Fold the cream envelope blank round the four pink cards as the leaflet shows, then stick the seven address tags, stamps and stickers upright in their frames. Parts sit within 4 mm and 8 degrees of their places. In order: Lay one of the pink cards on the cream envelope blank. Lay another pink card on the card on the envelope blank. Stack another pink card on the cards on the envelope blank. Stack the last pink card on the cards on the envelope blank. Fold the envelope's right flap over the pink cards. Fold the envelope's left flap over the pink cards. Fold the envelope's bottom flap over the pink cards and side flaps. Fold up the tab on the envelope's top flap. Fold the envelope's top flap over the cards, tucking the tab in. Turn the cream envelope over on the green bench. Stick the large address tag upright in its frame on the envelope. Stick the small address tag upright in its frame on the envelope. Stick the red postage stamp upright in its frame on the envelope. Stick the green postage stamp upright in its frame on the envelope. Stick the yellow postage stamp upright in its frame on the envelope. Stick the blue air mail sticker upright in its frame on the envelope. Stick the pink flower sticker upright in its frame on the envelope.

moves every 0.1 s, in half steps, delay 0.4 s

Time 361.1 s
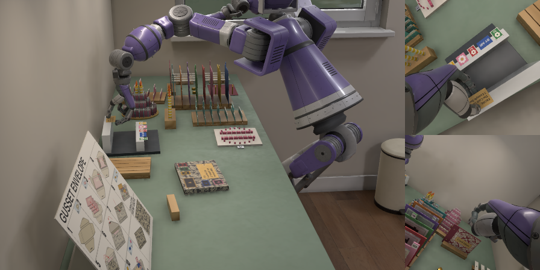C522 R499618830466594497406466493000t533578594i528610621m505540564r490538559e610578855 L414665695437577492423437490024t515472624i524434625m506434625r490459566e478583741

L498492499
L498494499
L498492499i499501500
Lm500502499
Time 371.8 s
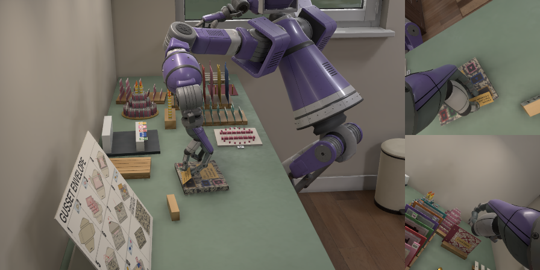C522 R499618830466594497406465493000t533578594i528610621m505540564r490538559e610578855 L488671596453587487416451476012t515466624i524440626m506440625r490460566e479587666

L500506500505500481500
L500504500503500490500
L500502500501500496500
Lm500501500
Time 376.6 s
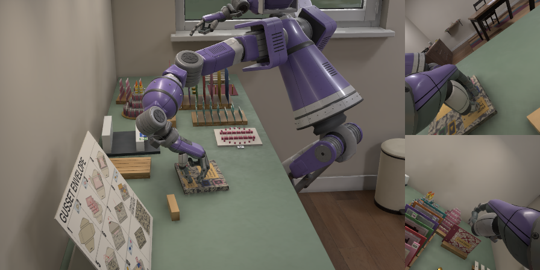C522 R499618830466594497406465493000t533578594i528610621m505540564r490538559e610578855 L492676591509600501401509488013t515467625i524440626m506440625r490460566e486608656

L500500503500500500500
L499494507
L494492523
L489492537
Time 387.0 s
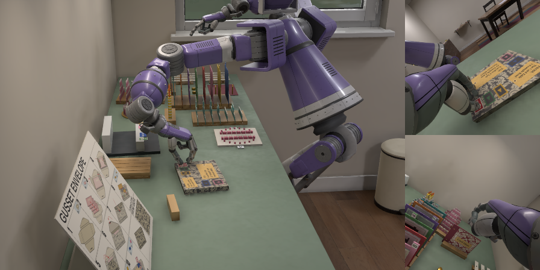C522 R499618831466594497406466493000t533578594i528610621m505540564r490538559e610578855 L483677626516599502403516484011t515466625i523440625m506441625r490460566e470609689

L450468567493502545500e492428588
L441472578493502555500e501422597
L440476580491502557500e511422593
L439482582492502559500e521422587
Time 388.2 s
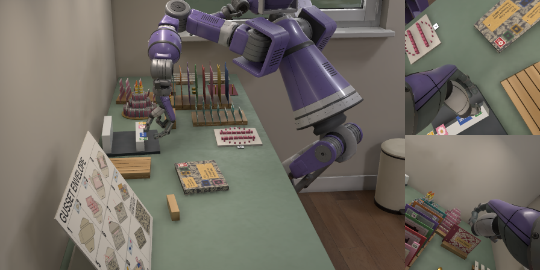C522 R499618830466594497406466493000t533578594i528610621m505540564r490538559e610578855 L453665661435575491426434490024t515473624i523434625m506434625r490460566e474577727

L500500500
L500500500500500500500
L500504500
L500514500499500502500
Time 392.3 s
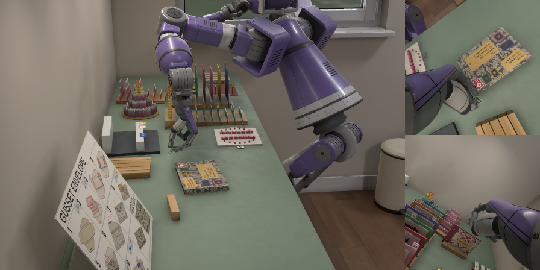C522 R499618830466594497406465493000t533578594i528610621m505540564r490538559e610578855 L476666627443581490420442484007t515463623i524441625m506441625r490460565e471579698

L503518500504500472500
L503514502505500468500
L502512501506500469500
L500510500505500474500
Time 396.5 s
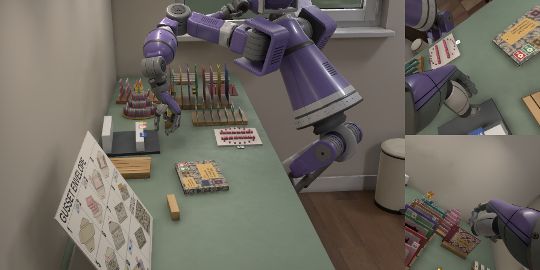C522 R499618830466594498406466493000t533578594i528610621m505540564r490538559e610578855 L461665668459591493410459484023t515472624i523434626m506434626r490460566e476580734

L463502583496502525500e543436513
L472500565497502520500e532450502
L484500540499502514500e518466494
L492500519e506482492
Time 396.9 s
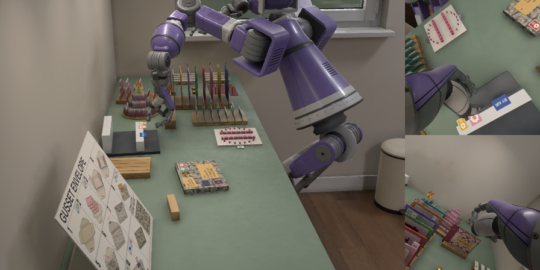C522 R499618830466594497406466493000t533578594i528610621m505540564r490538559e610578855 L451665688441580491421440488024t515472624i523434626m506434626r490460566e486574750

Le501492496
hold
hold
L501514498499500502500e491496485
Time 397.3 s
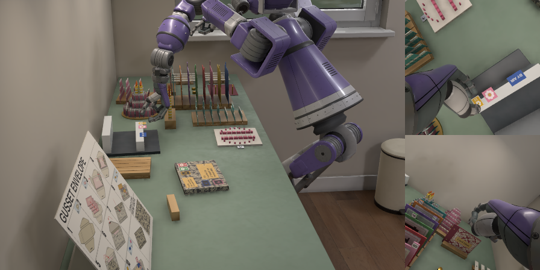C522 R499618830466594497406466493000t533578594i528610621m505540564r490538559e610578855 L445665702429570490431428491024t515472624i523434626m506434626r490460566e493564751

L501526498499500504500e484492472
L501530498e482502478
L498526499500500503500e484508488
L491518498500500503500
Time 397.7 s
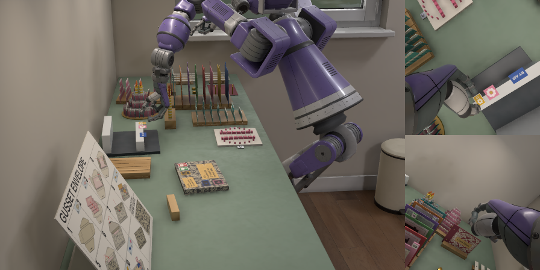C522 R499618830466594497406466493000t533578594i528610621m505540564r490538559e610578855 L445665703429569491431428491024t515472624i523434626m506434626r490460566e493563751

L486506499
L488498499
L496492499
L498490499
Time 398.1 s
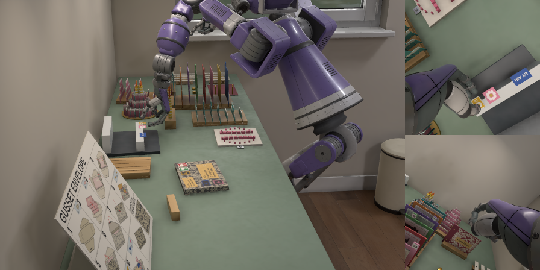C522 R499618830466594497406465493000t533578594i528610621m505540564r490538559e610578855 L445670702427568490433426491024t515472624i523434626m506434626r490460566e490563747

L500490500
L497490500
L497488500
L493484499
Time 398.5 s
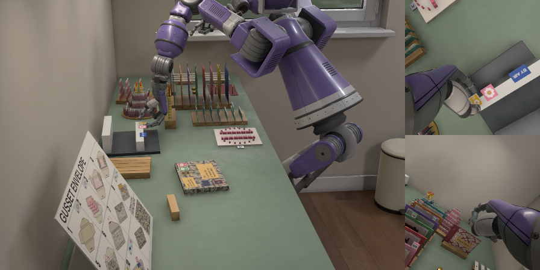C522 R499618830466594497406466493000t533578594i528610621m505540564r490538559e610578855 L442670702426567490434426491024t515472624i523434626m506434626r490460566e489564746

L493482499
L496474499e510474490
L498468499e513462480
L500474500e511472483
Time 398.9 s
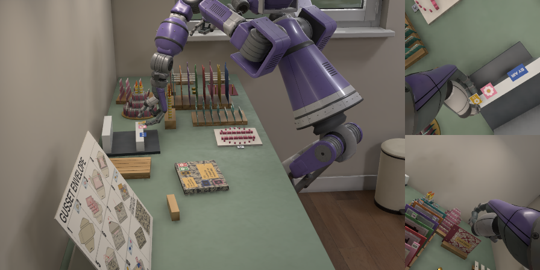C522 R499618830466594497406466493000t533578594i528610621m505540564r490538559e610578855 L442668702426567490434426491024t515472624i523434626m506434626r490460566e490562746

Le505490497
hold
hold
hold
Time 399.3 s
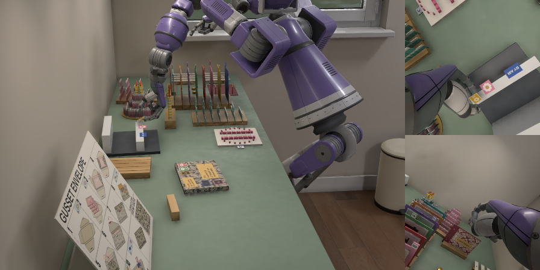C522 R499618830466594497406466493000t533578594i528610621m505540564r490538559e610578855 L441663702426567490434426491024t515472624i523434626m506434626r490460566e492558744

L500492500e504492495
L502486497t500497500i500504500m500504500e506486492
L509490482t500495500i500506500m500506500e502492494
L518496461500498497500i500506500m500506500e492508497
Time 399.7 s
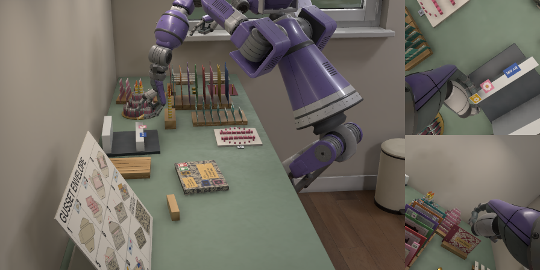C522 R499618830466594497406466493000t533578594i528610621m505540564r490538559e610578855 L441661702426567490434426491024t515472624i523434626m506434626r490460566e493556744

L529500437501498493500t500496500e481518495
L538500416502498491500t500496499i500503499m500503499r500500499e471512472
L542500404501498493500t500499500i500501500m500501500r501500500e468500447
L545500400501498493500t500499500r501500500e469494433
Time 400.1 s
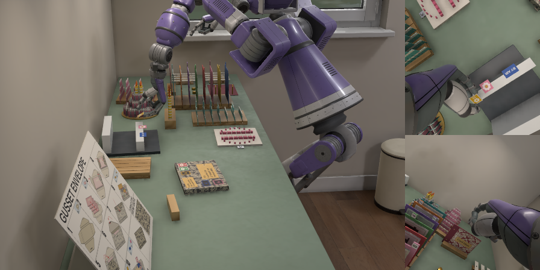C522 R499618830466594497406466493000t533578594i528610621m505540564r490538559e610578855 L442659701426567490434426491018t515470624i523437626m506437626r490460566e494555743

L545500403502498491500r500500501e466508443
L544500408502498491500r499500500e463524456
L543502406499498492500e459544465
L544506405499498492500e454560462
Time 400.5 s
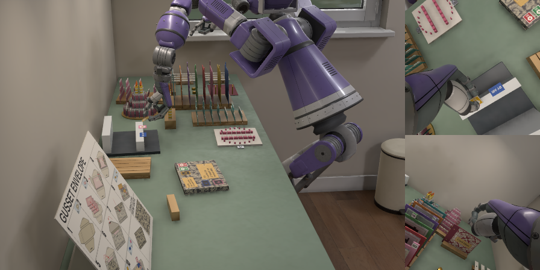C522 R499618830466594497406466493000t533578594i528610621m505540564r490538559e610578855 L449660684430571490430429489009t515465624i523441625m506441625r490460566e488557737

L543508406501496493500e459552445
L542510404501496493500e468536424
L545514403501498493500e476528410
L543518406501498493500e483526411
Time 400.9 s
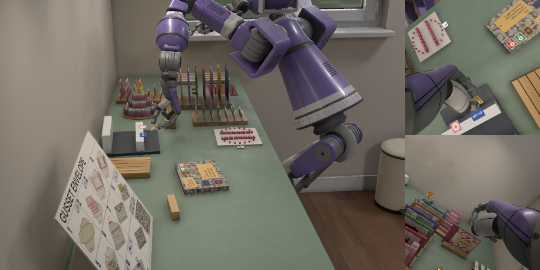C522 R499618830466594497406465493000t533578594i528610621m505540564r490538559e610578855 L459660664435575490426434488010t515465624i523441626m506441626r490460566e481561726

L543520406501498493500e489528410
L544520405502498491500e493532411
L541520408502498491500e500532412
L543520409499496492500
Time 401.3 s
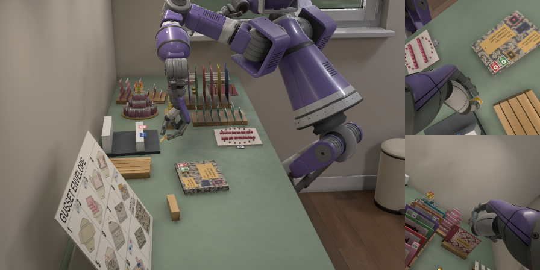C522 R499618830466594497406465493000t533578594i528610621m505540564r490538559e610578855 L469662644439579489423438486010t515465624i523441626m506441626r490460566e473570711

L536520421499496492500
L529522437500498490500
L518524461502500484500
L507524485505500481500
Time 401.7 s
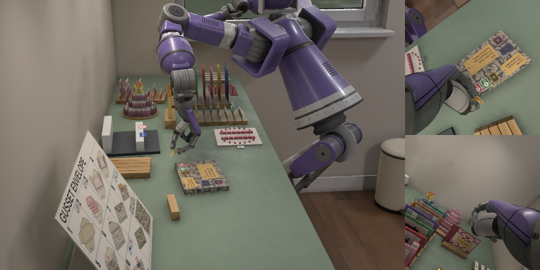C522 R499618830466594497406465493000t533578594i528610621m505540564r490538559e610578855 L478666624444582490419443484010t515465624i523441626m506441626r490460566e472577691

L501520498504500475500
L503516502505500471500
L503512502506500469500
L502510501505500471500
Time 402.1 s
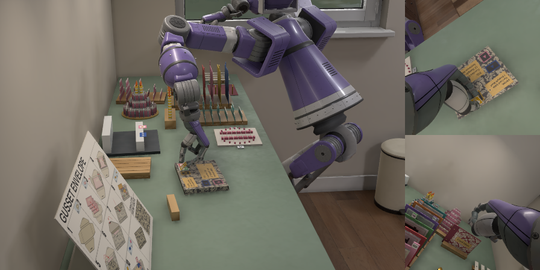C522 R499618830466594497406465493000t533578594i528610621m505540564r490538559e610578855 L485671611451587490415450482010t515465624i523441626m506441626r490460566e474584679

L500506500503500480500
L500504500503500487500
hold
hold
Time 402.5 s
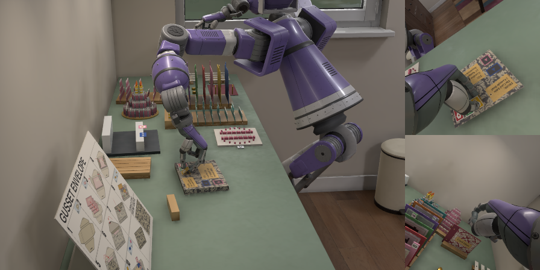C522 R499618830466594497406466493000t533578594i528610621m505540564r490538559e610578855 L486675611470595494407469481010t515465624i523441626m506441626r490460566e473592679

L500500500500500500500
hold
L498500499500500497500
L498500499502500491500e502504494
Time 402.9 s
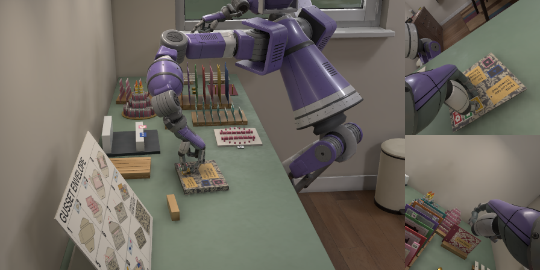C522 R499618830466594497406466493000t533578594i528610621m505540564r490538559e610578855 L486676611480598496404480480010t515465624i523441626m506441626r490460566e472595678

L497502498504502482500
L494504498505502474500
L496504499505502471500
L496504499507500472500
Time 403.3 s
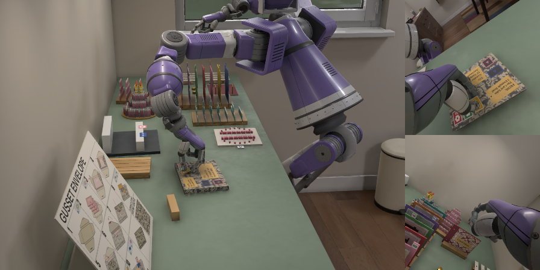C522 R499618830466594497406466493000t533578594i528610621m505540564r490538559e610578855 L486676611482598496404482480010t515465624i523441626m506441626r490460566e472596678

L496504499505500474500
L498504499503500480500e507536488
L499504502503500487500
hold
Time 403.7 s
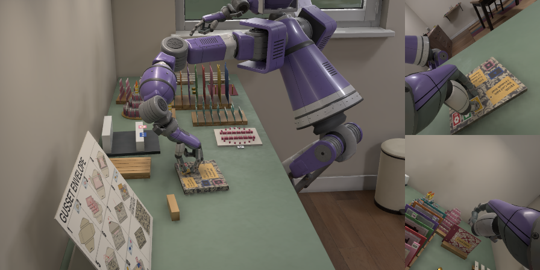C522 R499618830466594497406466493000t533578594i528610621m505540564r490538559e610578855 L486677611500600500402500481011t515466624i524441626m506440626r490460566e473601676

L500504500
hold
hold
L502496501
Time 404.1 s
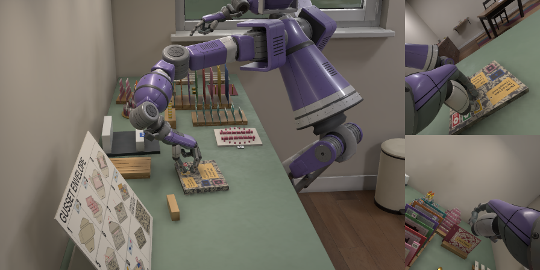C522 R499618831466594497406466493000t533578594i528610621m505540564r490538559e610578855 L486677611513599502403514481010t515466624i524441626m506441626r490460566e475607673

L500488503t501503501i500498500m500497500
L493476512499500504500t501507501i500493500m500493500
L485468526499500512500t500506500i500494500
L470468555497502523500
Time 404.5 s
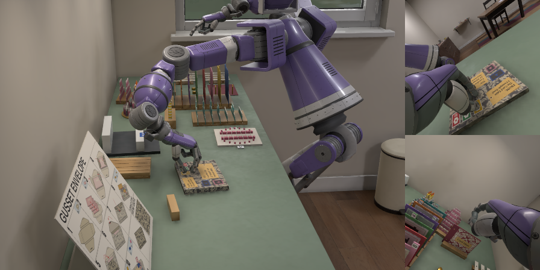C522 R499618830466594497406466493000t533578594i528610621m505540564r490538559e610578855 L486677611513599502403514481010t515465624i524441626m506441626r490460566e475607673

L460474578495502532500e472444595
L451476589493502535500t500501500e479434605
L451478591493502538500
L450482593493502538500
